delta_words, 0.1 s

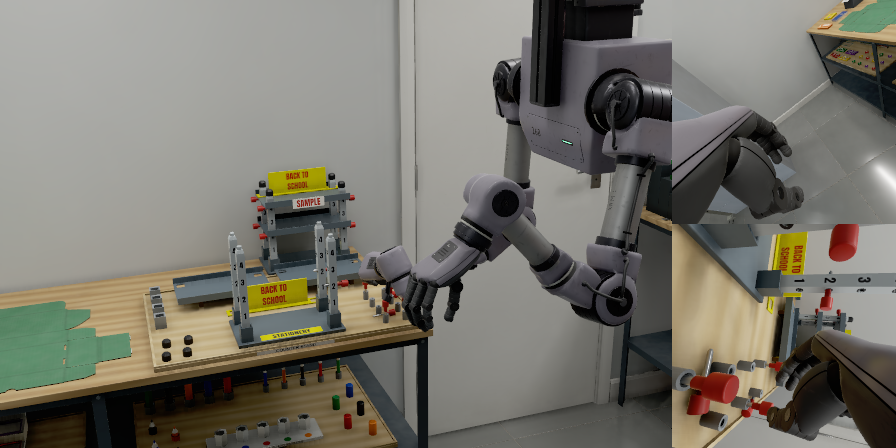R 96 806 1960, 38 61 69, -85 -6 52, 29, tips 15 25 124, 23 70 125, 5 69 125, -11 40 66, -27 38 59. L 142 553 1189, 0 100 -1, 96 0 28, 38, tips 15 -21 124, 23 -73 125, 5 -73 125, -13 -74 122, -34 -74 109. Base. Camera 1738, -1 31 95, 100 4 0

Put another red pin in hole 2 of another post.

R right 5 down 7 away 8 tipaway 4 ccw 2 tipright 5 open 1t500500500i500501500m500500500r500500500l500500500 L right 0 open 1t500501500i500500500m500500500r500500500l500500500
